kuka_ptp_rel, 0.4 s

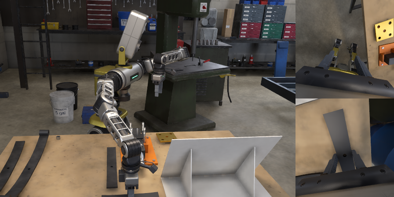R joints 91 64 -120 31 -65 75 -66, 409 -667 12, 0 -1 -100, 50 -87 1, 44. L joints 112 27 -83 131 -65 90 -72, 248 57 196, 1 0 -100, 5 -100 0, 64. Torso joints 389. Base. Camera 783 -1467 720, -35 88 -33, 92 38 3

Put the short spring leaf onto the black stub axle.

R: PTP_REL {A1 4.88, A2 2.17, A3 -0.73, A4 4.07, A5 -3.30, A6 1.78, A7 2.19}
R: GRIP(34.2)
L: PTP_REL {A1 0.05, A2 0.22, A3 0.10, A4 0.31, A5 0.05, A6 -0.05, A7 0.11}
